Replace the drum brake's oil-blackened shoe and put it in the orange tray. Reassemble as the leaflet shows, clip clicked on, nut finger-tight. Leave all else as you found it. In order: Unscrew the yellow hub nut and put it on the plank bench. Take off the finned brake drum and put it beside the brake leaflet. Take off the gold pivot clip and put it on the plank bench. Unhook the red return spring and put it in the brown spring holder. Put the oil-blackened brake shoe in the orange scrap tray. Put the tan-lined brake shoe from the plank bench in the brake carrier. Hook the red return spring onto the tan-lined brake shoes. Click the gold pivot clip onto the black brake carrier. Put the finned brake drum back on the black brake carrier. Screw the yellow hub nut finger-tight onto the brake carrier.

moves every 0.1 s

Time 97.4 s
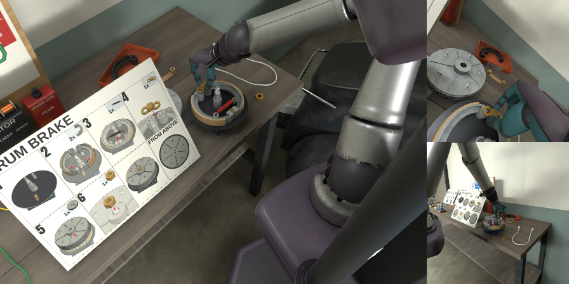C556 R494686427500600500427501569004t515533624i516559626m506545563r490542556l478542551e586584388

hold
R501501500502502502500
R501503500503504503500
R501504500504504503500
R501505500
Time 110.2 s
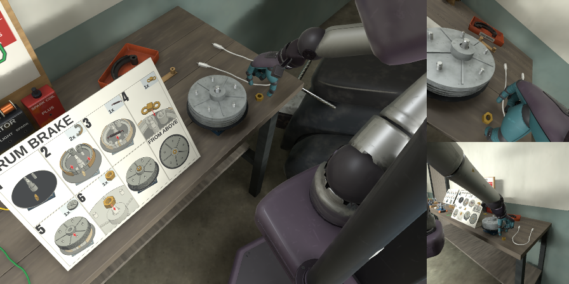C556 R535698433497600497425500566034t515513625i515580626m507544574r490540566l479539559e625601379

R501514499
hold
R500501499501500499500
hold
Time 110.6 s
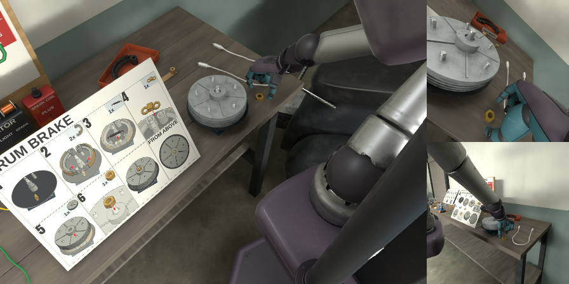C556 R535700433500600500424500565034t515513625i515580626m507544574r490540566l479539559e620597380

R500500499
hold
hold
hold
R501505499t500505500i500495500e500502503
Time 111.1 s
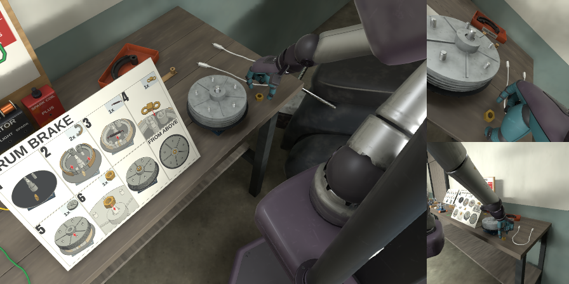C556 R535700433500600500424500565034t515513625i515580626m507544574r490540566l479539559e619596381

R501511499e496502506
R501515499500501501500i500495500e494502508
R500515499t500505500i500494500
Ri500493500
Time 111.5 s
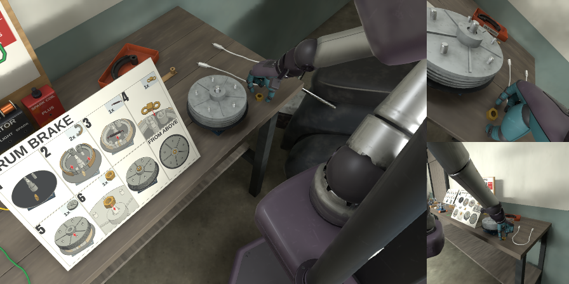C556 R535704433500600500425500566026t515518625i515574626m507544574r490540566l479539559e617597383

R500505499500500500500t500505500i500493500
R501501499t500505500i500493500
Rt500505500i500493500
Rt499505499i500492499
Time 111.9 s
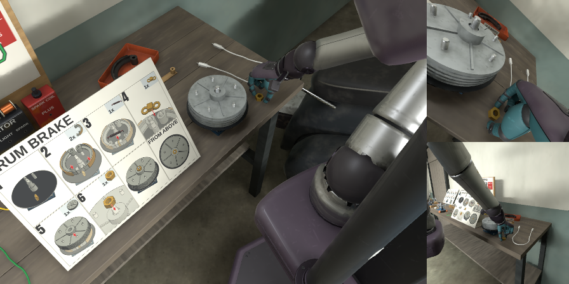C556 R535706433500600500425500566016t516524625i515566626m507544574r490540566l479539559e617597384

Rt499506499i500492499
Rt500505500i501493500
Rt500501500i500498500
Rt501506498i501493497m500500499r500500499l500500499
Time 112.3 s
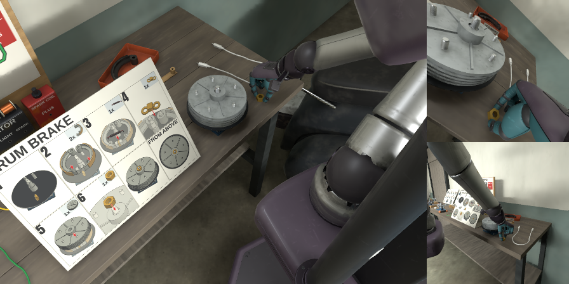C556 R536706433500600500425500566011t515526625i515561626m507544574r490540566l479539559e617597383

R500499499t501511497i502489496m500500497r500500497l500500497
R500496499t501513496i502488495l501500497
R500490499500499500500t501514497i502488496m500500497r500500497
R499480499500495500500m500500497r500500497l501501497
